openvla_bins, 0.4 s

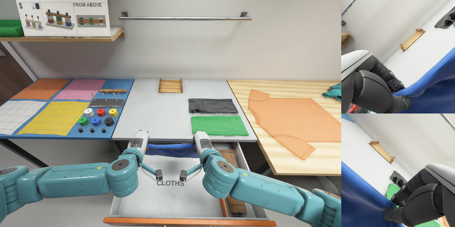R 105 129 543, 0 36 93, 1 -93 36, 0, tips 16 37 126, 21 51 126, 3 49 126. L -100 127 545, 0 36 93, -1 93 -36, 0, tips 14 -36 125, 19 -51 126, 4 -51 125. Base. Head 0 45. Camera 1292, 0 -71 -71

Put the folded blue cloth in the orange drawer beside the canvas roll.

137 134 141 128 128 128 0 128 128 128 128 128 128 128 128 128 137 134 141 128 128 128 0 128 128 128 128 128 128 128 128 128 128 128 128 128 128
